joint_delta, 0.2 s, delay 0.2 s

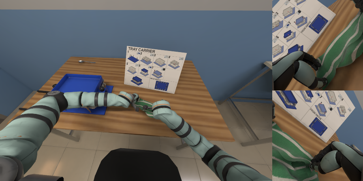R joints 27 20 -41 121 46 -145 128, 417 -124 54, 3 -2 -100, 88 -47 4, 0, tips 13 31 104, 18 40 105, 4 34 103. L joints 63 39 -79 104 44 -72 92, 481 41 13, 3 -1 -100, -93 36 -4, 32, tips 12 -17 104, 18 -61 105, 3 -62 106. Torso joints 243. Base. Head 4 44. Camera 137 6 583, 62 5 -78, 7 -100 -1

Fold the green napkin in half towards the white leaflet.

R502499501497501501499500t503521491i498484492m501497498 L496498498494491507499486t501495500i500509500m500509500 B500500500 E499500
